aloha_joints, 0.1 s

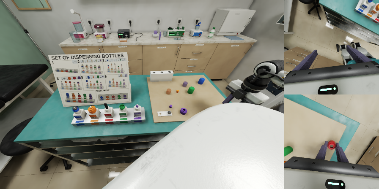R joints 100 137 -99 114 -97 91 -94, 109 -601 41, 0 0 -100, -95 31 0, 34. L joints 121 71 -90 121 115 -110 55, 330 310 250, 0 0 -100, 0 -100 0, 128. Torso joints 372. Base. Head -36 46. Camera 135 -47 482, 56 -41 -72, -59 -81 0
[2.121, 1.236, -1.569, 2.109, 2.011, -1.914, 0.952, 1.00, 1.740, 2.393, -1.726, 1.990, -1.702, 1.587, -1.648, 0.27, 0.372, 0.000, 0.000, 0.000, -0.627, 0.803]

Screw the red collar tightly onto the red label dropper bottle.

[2.123, 1.234, -1.568, 2.106, 2.014, -1.917, 0.953, 1.00, 1.742, 2.363, -1.690, 2.105, -1.676, 1.635, -1.649, 0.23, 0.371, 0.000, 0.000, 0.000, -0.627, 0.803]
